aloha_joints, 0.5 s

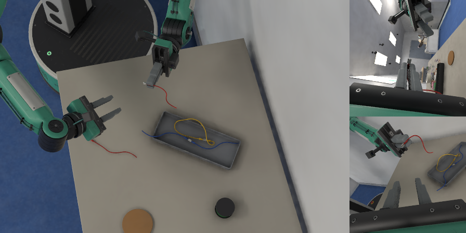R joints 1 48 13 78 111 -91 104, 502 -498 174, 27 87 -41, 90 -38 -20, 32. L joints 56 -15 -100 47 50 33 95, 563 -391 206, 20 -96 19, 18 -15 -97, 4. Torso joints 819. Camera 947 -979 1703, -17 33 -93, 84 54 4
[0.976, -0.265, -1.740, 0.821, 0.872, 0.583, 1.661, 0.04, 0.019, 0.830, 0.229, 1.354, 1.943, -1.596, 1.817, 0.29, 0.819]

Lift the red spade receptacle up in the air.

[0.976, -0.264, -1.740, 0.822, 0.872, 0.582, 1.661, 0.00, 0.046, 0.914, 0.163, 1.389, 1.718, -1.631, 1.244, 0.29, 0.819]
